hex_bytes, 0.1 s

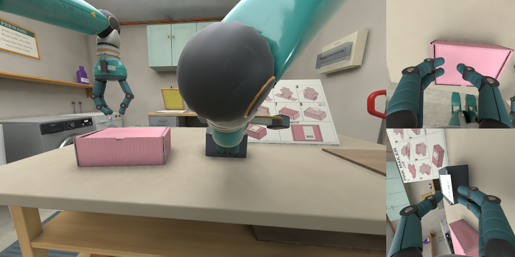R 87 66 326, 27 37 89, -12 93 -35, 28, tips 0 -23 145, 12 22 146, -12 22 146. L -244 20 442, 1 100 0, 100 -1 9, 23, tips 0 21 145, 12 -19 146, -12 -20 146. Base. Head -4 10. Camera 160, 0 18 98, 100 0 0

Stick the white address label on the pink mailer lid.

7E57E68C082480A80CC74800800800800800800800800800800800800800800800D05800800800800800800800800800800800800800800
